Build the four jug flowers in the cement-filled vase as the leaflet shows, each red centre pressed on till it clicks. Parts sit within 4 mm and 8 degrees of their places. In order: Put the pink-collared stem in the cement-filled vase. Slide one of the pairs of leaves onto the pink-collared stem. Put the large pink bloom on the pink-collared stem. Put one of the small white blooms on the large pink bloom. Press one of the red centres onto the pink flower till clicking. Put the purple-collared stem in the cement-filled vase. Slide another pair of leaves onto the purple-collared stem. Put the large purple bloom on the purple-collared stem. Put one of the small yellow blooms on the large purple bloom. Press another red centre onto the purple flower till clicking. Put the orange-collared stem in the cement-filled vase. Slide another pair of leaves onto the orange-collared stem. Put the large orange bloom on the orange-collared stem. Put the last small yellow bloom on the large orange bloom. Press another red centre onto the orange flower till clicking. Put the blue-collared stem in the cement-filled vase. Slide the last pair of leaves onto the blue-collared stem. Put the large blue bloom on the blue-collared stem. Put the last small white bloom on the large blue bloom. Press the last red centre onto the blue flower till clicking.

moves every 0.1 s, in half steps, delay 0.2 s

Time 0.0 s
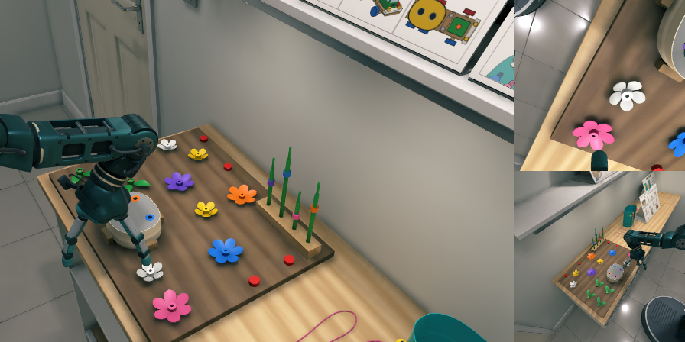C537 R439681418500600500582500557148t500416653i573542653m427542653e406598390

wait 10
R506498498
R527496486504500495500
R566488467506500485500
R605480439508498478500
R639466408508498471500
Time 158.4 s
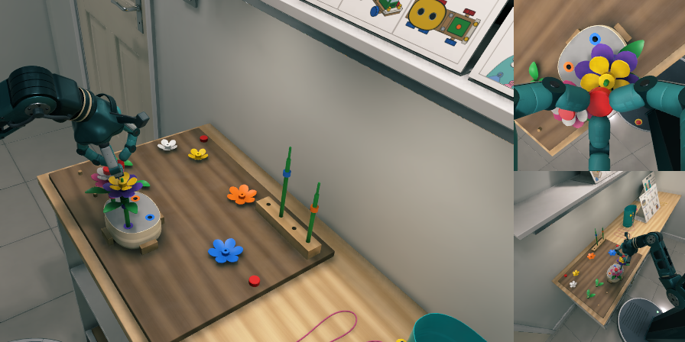C537 R440652443520597515439525425018t500482637i516509636m486508636e358628418

R500508500i482485484m517489485
Ri482485484m517489485
R500498500502500499500t500516487i483485484m517489485
R500500500i483485484m517489485
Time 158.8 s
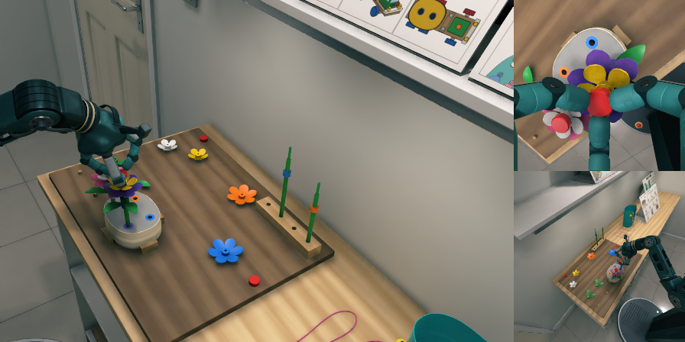C537 R441657443521597515439525425018t500482637i516509636m486508636e356628418

Ri483485484m517489485
Ri483485484m517489485
R500502500i483485484m516489485
R500508500i483485484m516489485
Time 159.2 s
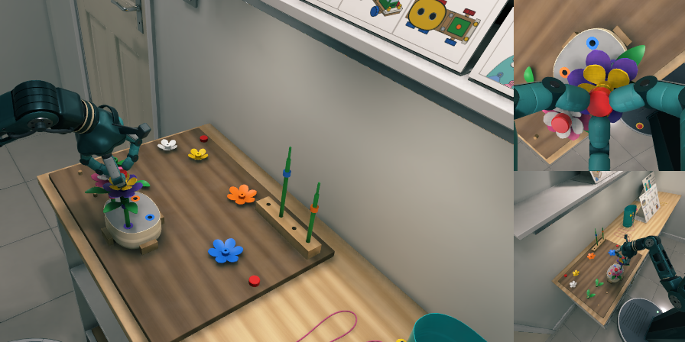C537 R441656443521596516439526425018t500482637i516509636m486508636e356628418

R500510500i483485484m516489485
R500510500i483485484m516489485
R501510502i483485484m516489485
R501510502i483485484m516489485
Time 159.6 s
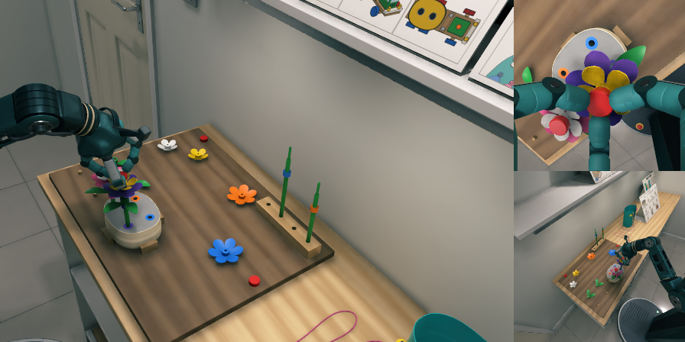C537 R441658443521596516439526425018t500482637i516509636m486508636e355627418

R500506500i483485484m516489485
R500500500i483485484m516489486
Rt500515488i483485483m516489485
Rt500516487i483484483m516489485
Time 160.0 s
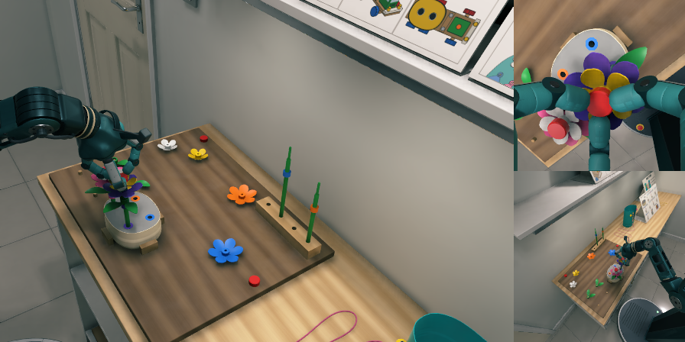C537 R441659443522596516439526425018t500482636i516509636m486508636e355627418

Ri483484484m516489486
Ri483484484m516489486
Ri483484484m516489486
Ri483484484m516489486
R499504498i483484484m516489486
R499508498i483484484m516489486
R500510500t500515488i483484484m516489486
